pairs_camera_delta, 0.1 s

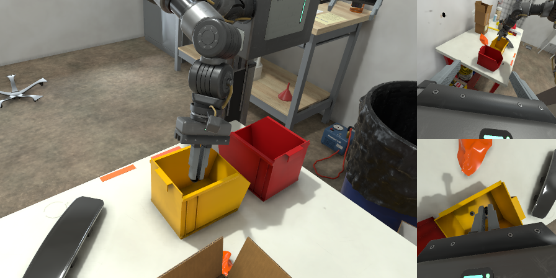R -26 75 796, -15 95 25, -90 -3 -44, 7. L 421 -379 1071, -49 76 -43, -86 -35 37, 110. Camera 687, 8 -79 -60

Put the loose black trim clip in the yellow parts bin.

R: position x=-5 y=+37 z=+28 rotation rx=-0.1 ry=-0.8 rz=+0.2 grip=-1 | L: position x=+0 y=+0 z=+0
